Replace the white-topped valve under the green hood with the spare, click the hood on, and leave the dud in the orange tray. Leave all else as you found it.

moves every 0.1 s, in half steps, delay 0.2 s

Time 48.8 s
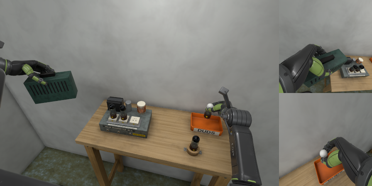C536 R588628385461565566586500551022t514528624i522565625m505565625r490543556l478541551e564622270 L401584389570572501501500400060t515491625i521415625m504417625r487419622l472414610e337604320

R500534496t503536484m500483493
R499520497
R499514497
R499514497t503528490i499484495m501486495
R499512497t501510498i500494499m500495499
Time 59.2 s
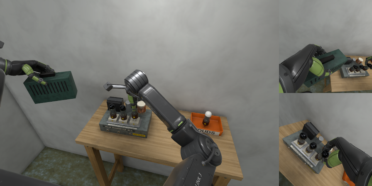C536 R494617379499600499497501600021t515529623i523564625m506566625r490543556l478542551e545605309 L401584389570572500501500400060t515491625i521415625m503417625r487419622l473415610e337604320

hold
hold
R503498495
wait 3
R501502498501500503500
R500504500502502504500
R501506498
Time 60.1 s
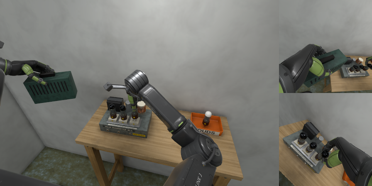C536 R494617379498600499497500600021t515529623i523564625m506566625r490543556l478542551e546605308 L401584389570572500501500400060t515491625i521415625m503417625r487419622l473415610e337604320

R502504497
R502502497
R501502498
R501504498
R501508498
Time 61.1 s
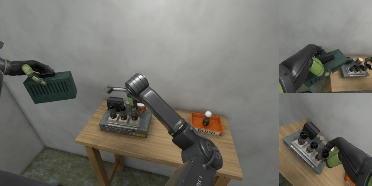C536 R494620379497600501498499600021t515529623i523564625m505565625r490543556l478542551e546607307 L401584389570572501501500400060t515491625i521415625m503417625r487419622l473415610e337604320

R502512497
R502520497
R502528497500498500500
R502530497e499522490
R503536495
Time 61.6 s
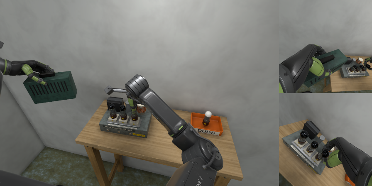C536 R494621379497600501498499600020t515530623i524564625m506565625r490543556l478542551e546607307 L401584389570572501501500400060t515491625i521415625m503417625r487419622l473415610e337604320

R503540495498500499500
R505540496 Lm502521494
hold
R503524499
hold
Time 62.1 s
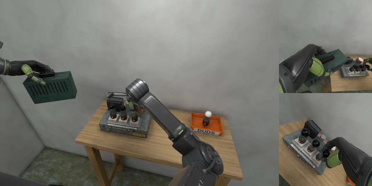C536 R494624379497600503497497600020t515529623i525563625m506565624r490543556l478542551e546610305 L401584389570572501501500400060t515491625i521415625m504416625r487419622l473415610e337604320

R503522499
R503514499
R503506499
R503500499
R504494498
R504494498
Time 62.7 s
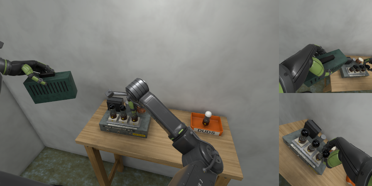C536 R494624379497600502497498600020t515529623i525563625m506565624r490543556l478542551e546609306 L401584389570572501501500400060t515491625i521415625m504416625r488419622l473415610e337604320

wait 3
Rt503526490i497487495m500487495
Rt501509498i499496499m500495499
Rt500499500i500501500m500501500
Rt500497500i500503500m500503500
Rt500496500i500505500m500505500
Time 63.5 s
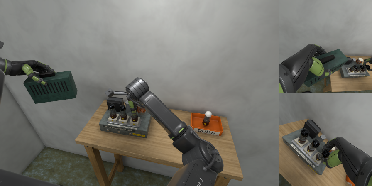C536 R494623379497600501497498600022t515528624i525564625m506566625r490543556l478542551e547609306 L401584389570572500501500400060t515491625i521415625m504416625r488419622l473415610e337604320

Rt500495500i499507500m500506500r500498503l500499502
Ri499505500m500503500l501498506 Lt509434469
Rt500498500i499502500r500498507
Rt500500501m501499501r500500504l500499502
Rr500500503l500500502
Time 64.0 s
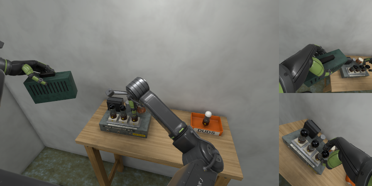C536 R494623379497600501497498600035t515522624i524571625m506572625r490541559l479540555e547609306 L401584389570572500501500400060t515491625i521415625m504417625r488419622l473415610e337604320

Rr500500502
Rr500500502
Rr500500502l500500502
R501494498t500495500i500506500m500506500 L505496496
R501480498r500499501 L519496495500502500500
R502462497i500504500r500499501 L538496495500506500500
R505442496t500498500 L565498493500510500500
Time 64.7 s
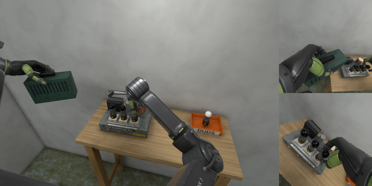C536 R494623379497600501497499600036t515521625i524573625m507573626r490541565l478539559e547609306 L401584389570572501501500400060t516491625i521415625m504417625r488419622l473415610e337604320

R511428493e497466517 L588498491500514500500
R537430483e513470501 L601496489500516500500
R563442471501502503500t500495500i500505500m500505500e536480480 L605494490500516500500
R576458464503508511500t500483500i500517500m500517500 L605494490500516500500
R574472461505514519500t500483500i500517500 L605498490500516500500
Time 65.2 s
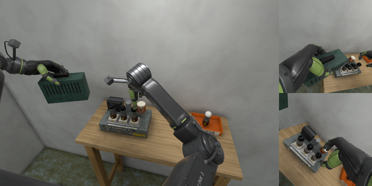C536 R497608378497600501497499600045t515517625i524577625m507577626r490540566l478539560e548601308 L420584387569572493490499400060t516491625i521415625m504417625r488419622l472415610e346605329

R564482464507518523500i500511500 L603498488500516500500
R555488468508520526500 L603496488500516500500
R551490470508522526500e534528445 L602496490500514500500
R551492470508522526500 L602498490500514500500
R551492470507522528500 L602498490500516500500
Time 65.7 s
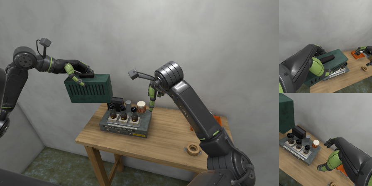C536 R515601369480598509511493599080t515500625i524595626m507594626r490540566l478539560e561603295 L448584384567572482475499403060t516491625i521415625m504417625r488419622l472415610e365605341

R549492469507522528500 L600500491501516498500
R549492469508522526500 L585516491501512498500
R549492469508522526500 L562538494500510500500
R547492470508520526500e515520437 L530562497
R545492469508520526500 L507576500
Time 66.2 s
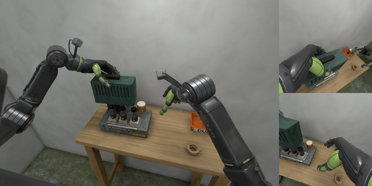C536 R528599361460589522533492594080t515499625i524595626m507594626r490540566l478539560e569609278 L475586382564572473462499408060t516491625i521415625m504417625r488419622l472415610e384604347

R544492471507522528500 L496578500
R546492472508522526500 L495572497
R546492472508520526500 L497560498
R540494473507518523500 L497546501
R530494478504514517500 L497536501
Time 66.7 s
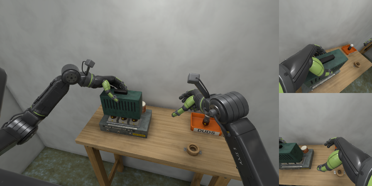C536 R541597354445574538553495585080t515499625i524595626m507594626r490540566l478539560e573613259 L479606381563572471460499409060t516491625i521415625m504417625r488419622l472415610e384615342

R517496487503510511500 L496528500
R506496494 L496516500
R499498497
hold
L498496496
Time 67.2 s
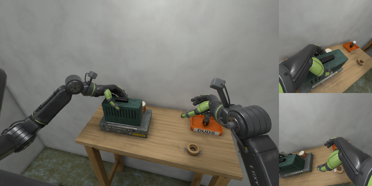C536 R548596350440564548563500578080t515499625i524595626m507594626r490540566l478539560e572616250 L479616381563572471460499409060t516491625i521415625m504417625r488419622l472415610e382620339

hold
hold
R496498500
R493496500
R491496499
hold
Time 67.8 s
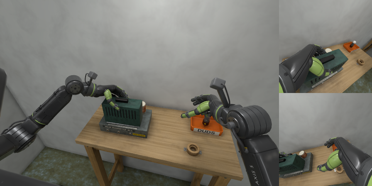C536 R548596350440564548562500578080t515499625i524595626m507594626r490540566l478539560e572616251 L479616381563572471460499409060t516491625i521415625m504417625r488419622l472415610e382620339

hold
hold
L498504499503500499500
L498512499504500500500
L497518498
L497518498
